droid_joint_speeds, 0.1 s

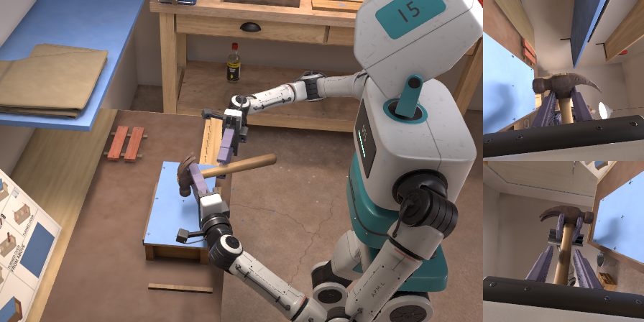R joints 41 46 -48 100 -40 43 11, 486 -22 1053, 14 99 -2, 0 -2 -100, 46. L joints 30 29 -30 95 111 -41 28, 557 6 1045, 36 -93 3, 3 4 100, 31. Torso joints 369. Base. Camera 469 995 1974, -2 -75 -66, -100 -2 6

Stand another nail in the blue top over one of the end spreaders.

[-0.24, 0.35, 0.30, -0.04, 0.30, 0.37, -0.21, 0.64, 0.00, 0.00, 0.00, 0.00, 0.00, 0.00, 0.00, 1.00, 0.000, 0.000, 0.000, 0.00]
